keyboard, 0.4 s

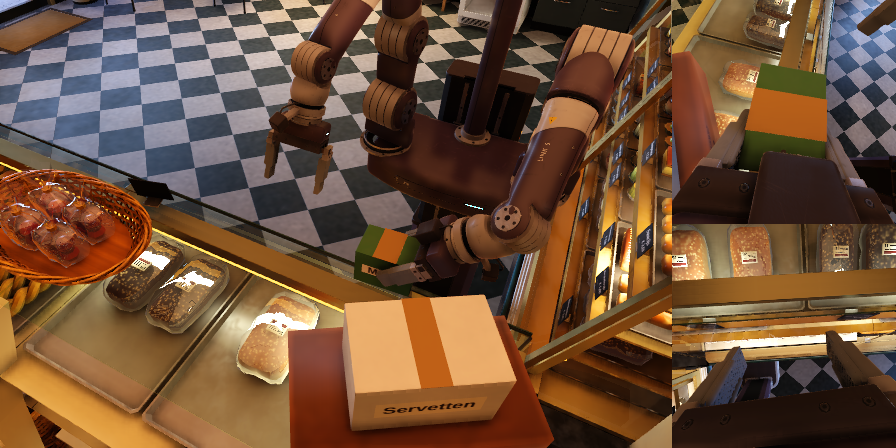R -72 599 707, -19 94 -28, -93 -8 35, 94. L 110 610 510, -69 67 28, 38 1 92, 73. Camera 724, 1 72 70, 100 -2 0

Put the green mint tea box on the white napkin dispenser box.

R> w1 L> d4 r86 s29 q10 j1 x6
